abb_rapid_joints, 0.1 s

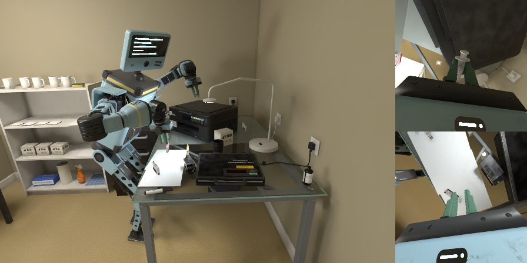R joints 105 77 -74 137 97 -81 -27, 352 -269 181, 2 26 -97, 100 -7 0, 18. L joints 152 56 -99 121 102 -99 1, 437 275 335, 20 13 -97, 86 45 24, 16. Torso joints 391. Base. Camera 729 -1297 621, -17 92 -34, 98 17 -3
T_ROB_R: MoveAbsJ [105.1,77.3,-74.0,136.9,97.5,-81.2,-27.1], vmax, fine, tool0;
T_ROB_R: g_MoveTo 18.0;
T_ROB_L: MoveAbsJ [151.7,55.9,-98.6,121.1,102.0,-99.0,1.1], vmax, fine, tool0;
T_ROB_L: g_MoveTo 15.6;
Set_torso [391.4];
Set_base [0.0,0.0,0.0];

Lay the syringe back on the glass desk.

T_ROB_R: MoveAbsJ [105.1,77.3,-73.9,137.0,97.5,-81.2,-27.0], vmax, fine, tool0;
T_ROB_L: MoveAbsJ [151.8,56.0,-98.6,121.3,102.0,-99.0,1.1], vmax, fine, tool0;
T_ROB_L: g_MoveTo 0.0;
Set_base [21.5,32.5,-1.8];
